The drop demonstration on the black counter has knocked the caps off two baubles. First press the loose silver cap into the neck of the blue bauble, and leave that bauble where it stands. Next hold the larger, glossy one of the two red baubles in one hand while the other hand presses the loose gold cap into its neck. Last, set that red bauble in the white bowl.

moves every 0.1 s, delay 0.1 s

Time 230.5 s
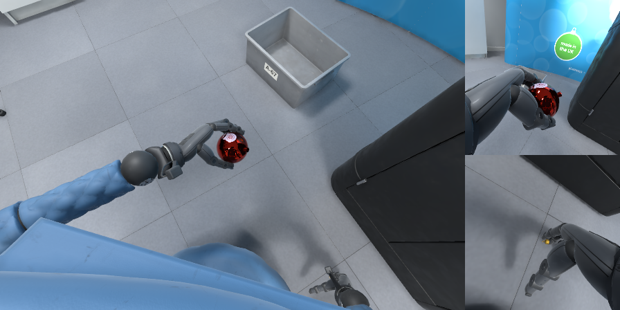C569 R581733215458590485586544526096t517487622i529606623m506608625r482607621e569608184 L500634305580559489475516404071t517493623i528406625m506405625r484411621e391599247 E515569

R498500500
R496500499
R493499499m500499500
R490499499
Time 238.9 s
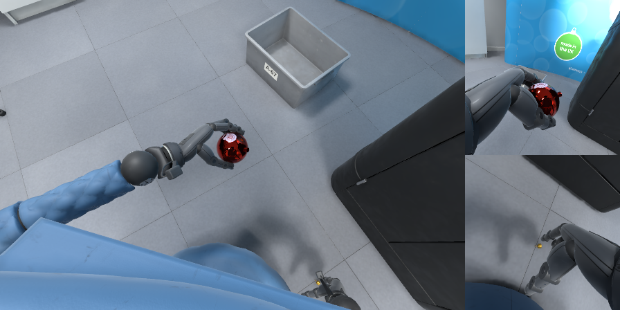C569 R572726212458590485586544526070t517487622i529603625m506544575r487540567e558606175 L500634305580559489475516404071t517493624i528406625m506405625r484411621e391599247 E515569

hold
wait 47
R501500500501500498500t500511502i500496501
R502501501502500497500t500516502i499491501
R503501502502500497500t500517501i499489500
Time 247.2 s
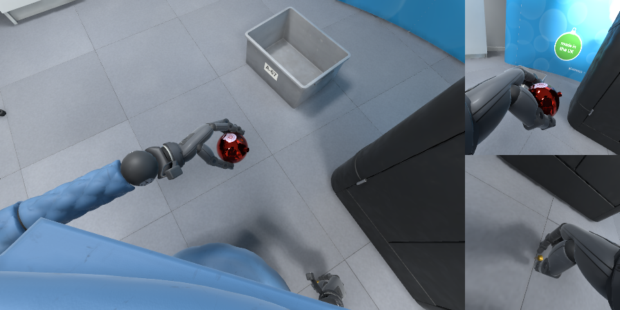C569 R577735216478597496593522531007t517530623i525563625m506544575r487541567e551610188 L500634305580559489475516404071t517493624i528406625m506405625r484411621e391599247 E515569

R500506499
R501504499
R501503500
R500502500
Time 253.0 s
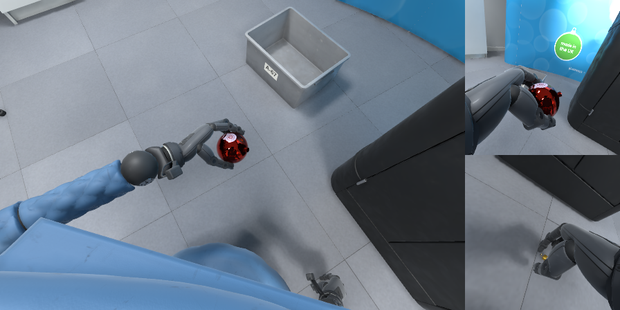C569 R577734216478598497593522529012t517526623i525566625m506544575r487540567e554610186 L500634305580559489475516404071t517493624i528406625m506405625r484411621e391599247 E515569

R504499498501516501500t500501500i500497499
R504499498501517501500t500505499i499494498m500500499r500500499
R504499498500517501500t500499500i500499500m500500501r500501500
R504499498500516501500t500503499i500497499m500500499r500500499
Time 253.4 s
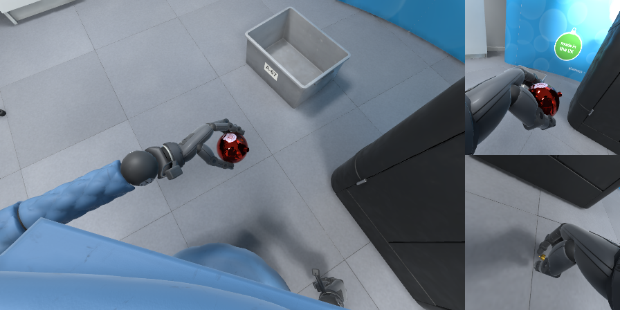C569 R579734215477597504597523507004t517531623i525559624m506544575r487540566e554610187 L500634305580559489475516404071t517493624i528406625m506405625r484411621e391599247 E515569

R504499499501516501500t500500501i500503501m500500501r500500501
R503499499501517501500
R503499498501516501500
R503499499501513501500
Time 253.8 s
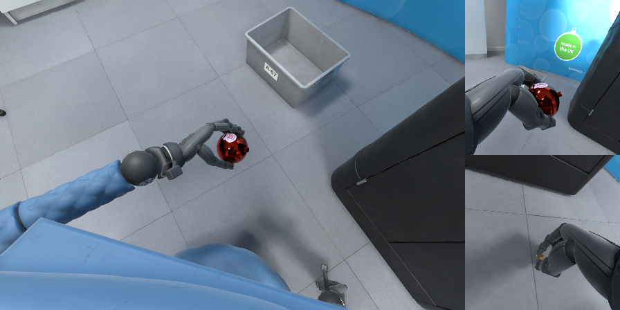C569 R580734215477597511595525482003t517532624i525559625m506544575r487540567e552610189 L500634305580559489475516404071t517493624i528406625m506405625r484411621e391599247 E515569

R502499499500509501500i500501500
R501499499500505500500
hold
hold
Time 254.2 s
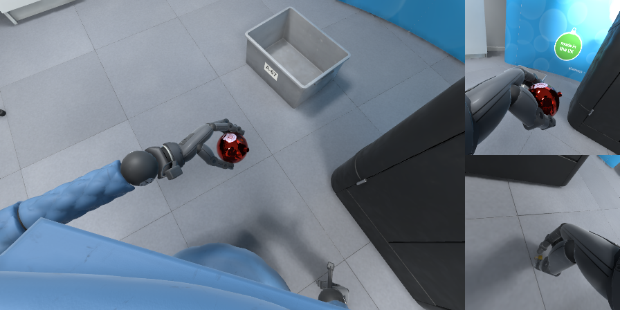C569 R581734214478596515591526468004t517532624i525561625m506544575r487540567e552611190 L500634305580559489475516404071t517493624i528406625m506405625r484411621e391599247 E515569

R500493500
R500488500
R499491499
hold
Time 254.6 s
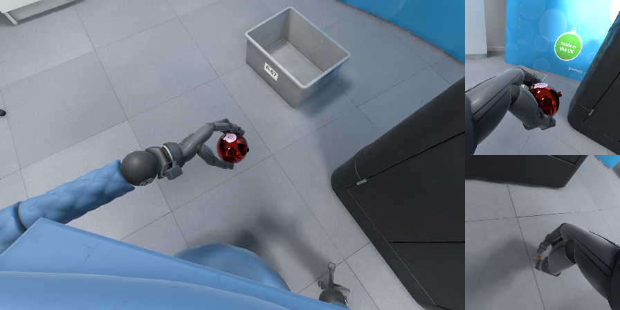C569 R581732214478596515591526468004t517532624i525561625m506544575r487540567e550610187 L500634305580559489475516404071t517493624i528406625m506405625r484411621e390599247 E515569

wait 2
Rt500498500i500502501
Rt499489502i501513503
Rt500477502i502525503
Rt500464499i503536499
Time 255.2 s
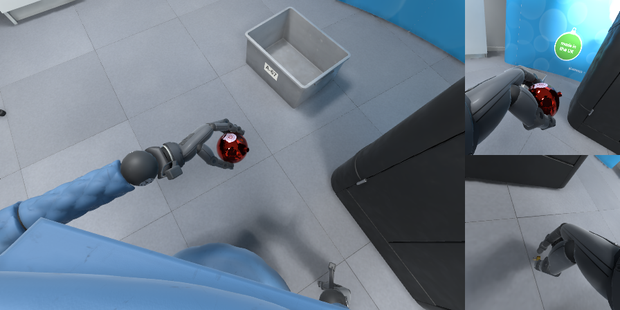C569 R581731214478596515591526468008t517529624i525565626m506544575r487540567e549609186 L500634305580559489475516404071t517493624i528406625m506405625r484411621e391599247 E515569

Rt501466497i503528497
Ri502519496
Rt500489497
Rt500496499
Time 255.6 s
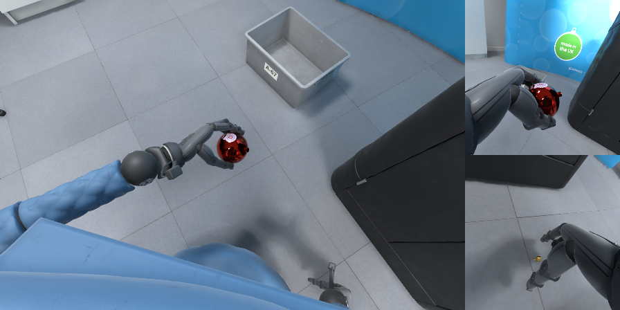C569 R581731214478596515591526468065t517491623i529601625m506544575r487540567e549609186 L500634305580559489475516404071t517493624i528406625m506405625r484411621e391599247 E515569

Ri500502499
Rt500508502i500494501
Rt500513502i499489501
Rt500514501i499490500
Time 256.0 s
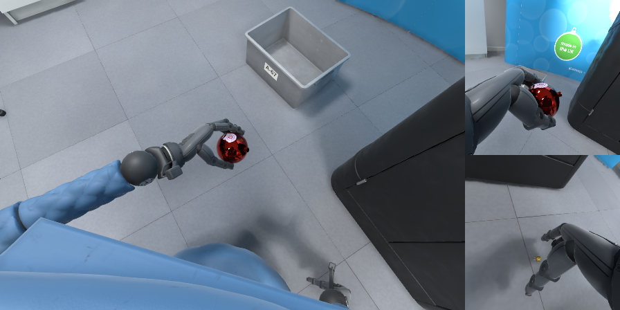C569 R581731214478596515591526468067t517488622i529601625m506544575r487540567e549609186 L500634305580559489475516404071t517493624i528406625m506405625r484411621e391599247 E515569

Ri499493498
Rt500505500i500494493
Ri499490487
Rt500501496i500490485
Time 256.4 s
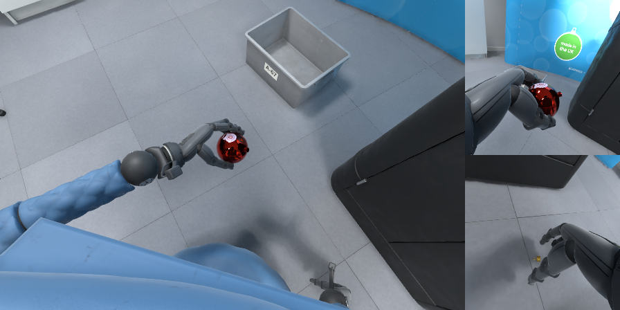C569 R581731214478596515591526468046t517504625i527588624m506544575r487540567e549609186 L500634305580559489475516404071t517493624i528406625m506405625r484411621e391599247 E515569

Rt500506491i500497493
Rt500511484i500498495
Rt500508495i500498500m500500499r500500499
Rt500497501i500498498r500500499
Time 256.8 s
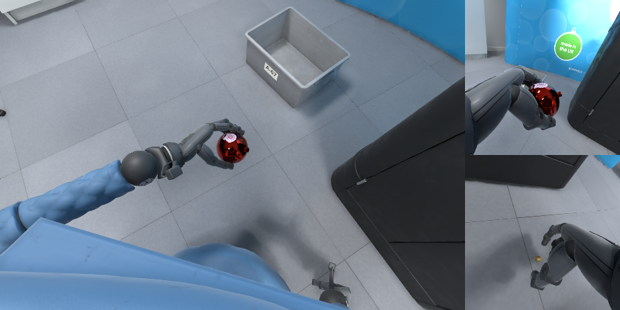C569 R581731214478596515591526468035t517510616i527580611m506544575r487540567e549609186 L500634305580559489475516404071t517493624i528406625m506405625r484411621e391599247 E515569

Rt500500497r500500499
Rt500501498i500499500
Rt500506497i500496500m500500498r500500499
Rt500502496i500501500m500500501r500500501
Rt500501497m500500501 Lt502463493i498526499
Rt500499497
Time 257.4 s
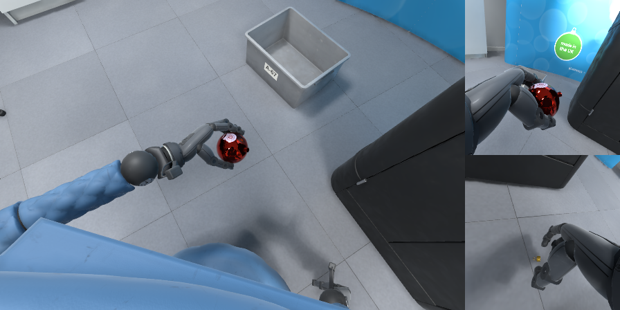C569 R581731214478596515591526468028t517515610i527576609m506544574r487540566e549609186 L500634305580559489475516404071t517493624i528406625m506405625r484411621e391599247 E515569

hold
Rt500500499
Rt500500499
hold
Rt500505499i500494500 Lt506463493m499514499
Rt500510500i499489500
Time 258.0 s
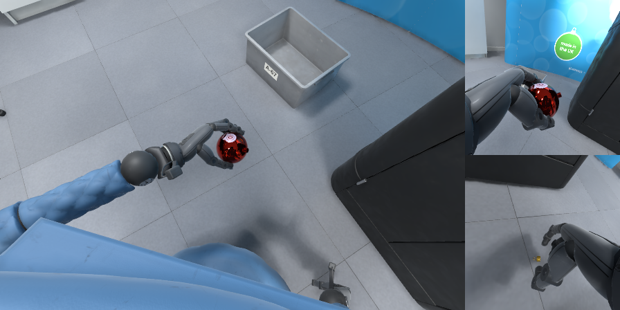C569 R581731214478596515591526468030t517515608i527578609m506544575r487540567e549609186 L500634305580559489475516404071t515493623i528407625m506405625r484411621e391599247 E515569

Rt500502500i500498500
Rt500504499i500497498m500500498r500500498
Rt500501500i500496500m500499500r500500499
Rt500502500i500495500m500500501r500500501
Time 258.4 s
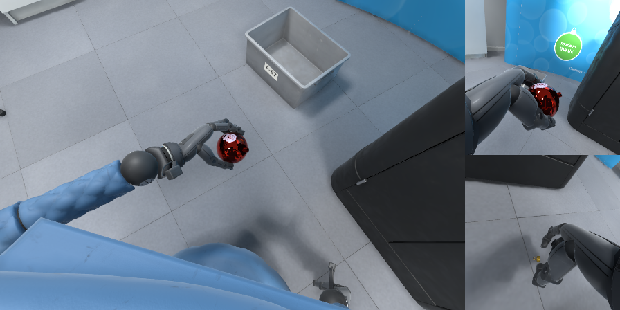C569 R581731214478596515591526468021t517520608i526572609m506544575r487540567e549609186 L500634305580559489475516404071t516493623i528407625m506405624r484411621e391599247 E515569

Rt500502500i500496500m500500501r500500501
Rt500503500i500498500
Rt500502500i500499500
Rt500501499i500497499m500500499r500500499
Rt500501500i500500501m500501500r500500499
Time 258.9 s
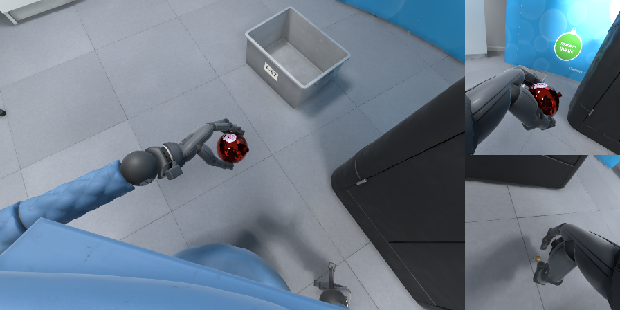C569 R581731214478596515591526468013t518525607i526565608m506544575r487540566e549609186 L500634305580559489475516404071t516493623i528407625m506405624r484411621e391599247 E515569

Rt500501500i500499500m500500499
Ri500501500m500500501r500500501
Ri500501500r500500501
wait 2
R494504498e506502505
R489510496e508503511
R488513495e506505517
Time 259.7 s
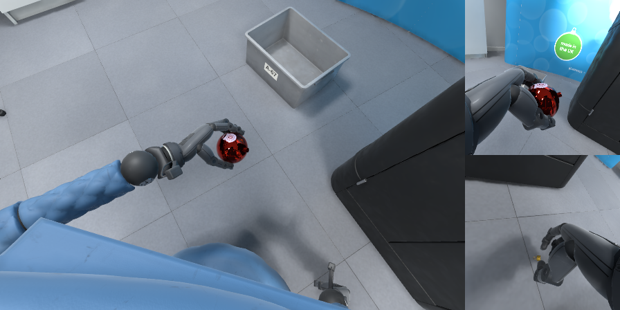C569 R580732214478596515591526468013t518526608i526567609m506544575r487540567e550610187 L500634305580559489475516404071t516493623i528407625m506405624r484411621e391598247 E515569

R488512495e504505520 Lt506463493m499514499
R492508498
R497504500
R500502500
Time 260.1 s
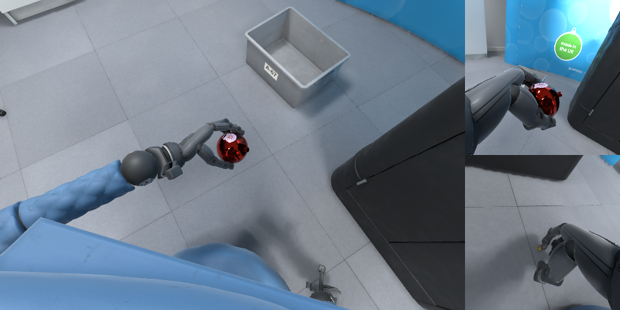C569 R575738212478596515591526468013t518526608i526567609m506544575r487540567e552611194 L500634305580559489475516404071t518493624i528407625m506405624r484411621e391599247 E515569

R500502499
hold
hold
hold
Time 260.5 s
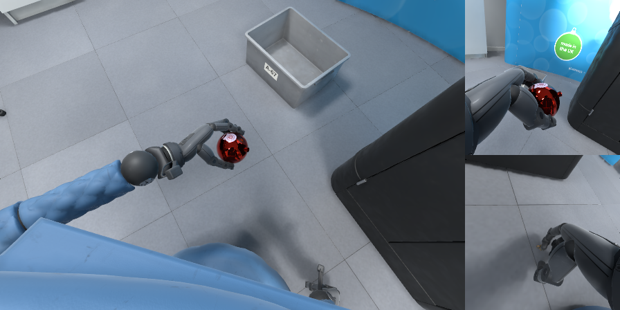C569 R575739212478596515591525468012t518526608i526566609m506544575r487540567e554612197 L500634305580559489475516404071t518493624i528407625m506405624r484411621e391599247 E515569

R500500500
hold
R502500501
R502500501i500502501
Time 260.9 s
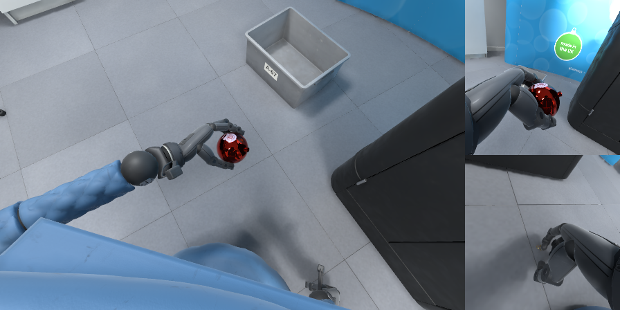C569 R575739212478596515591525468012t518526608i526565608m506544575r487540567e554612198 L500634305580559489475515404071t518493624i528407625m506405624r484411621e391599247 E515569

R503499502 Lt503463493m499513499
R503499502i500503502
R503500502
R503500501
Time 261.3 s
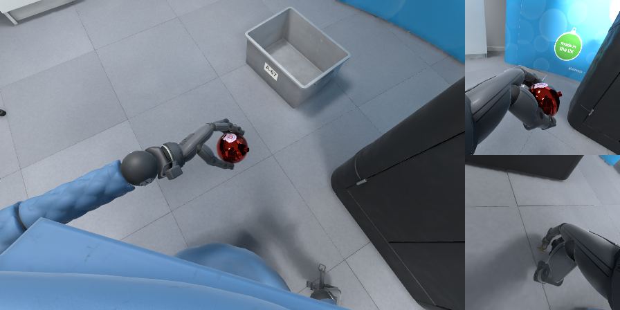C569 R577739213478596515591525468013t518526608i526566608m506544575r487540567e555612198 L500634305580559489475515404071t518493624i528407625m506405624r484411621e391599247 E515569

R503500501i500503502
R502500502
Ri500504503
R501499501
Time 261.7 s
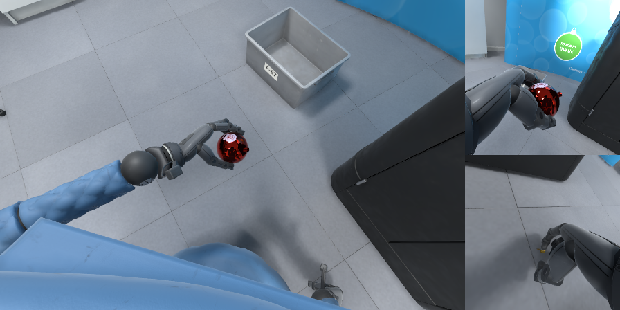C569 R578739213479597515591525468012t518526608i526565608m506544575r487540567e556612199 L500634305580559489475516404071t518493624i528407625m506405624r484411621e391599247 E515569

Ri500505503
Ri500505503
Ri500505503
hold
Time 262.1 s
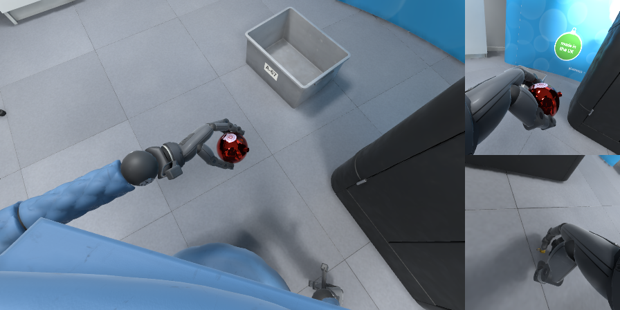C569 R579739213479597515591525468013t518526608i526566608m506544575r487540567e556612199 L500634305580559489475516404071t518493624i528407625m506405624r484411621e391599247 E515569

hold
R498499500
R498497500
R498493501i500502502
